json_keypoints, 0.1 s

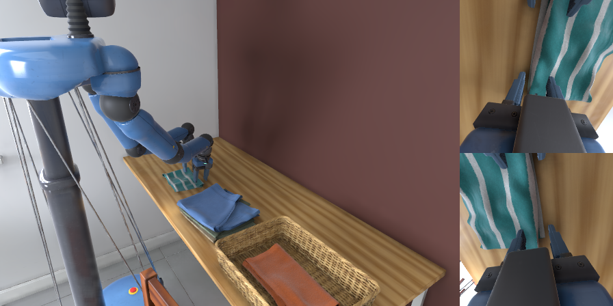R 508 171 29, -9 17 -98, 100 2 -8, 49. L 506 303 29, -8 -18 -98, -100 -3 8, 45. Base. Camera -108 -1175 805, 47 79 -39, 86 -51 0
{"right": {"points": [518.8, 150.8, 146.4, 474.3, 170.0, 31.4, 542.7, 171.7, 25.7]}, "left": {"points": [515.2, 324.2, 147.0, 473.4, 302.2, 31.9, 538.6, 304.0, 26.5]}, "base": [0.0, 0.0, 0.000]}

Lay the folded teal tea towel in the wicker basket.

{"right": {"points": [519.4, 151.8, 133.9, 473.9, 171.3, 19.3, 542.2, 173.0, 13.1]}, "left": {"points": [516.5, 324.0, 134.6, 473.7, 302.3, 19.8, 538.9, 304.0, 13.8]}}
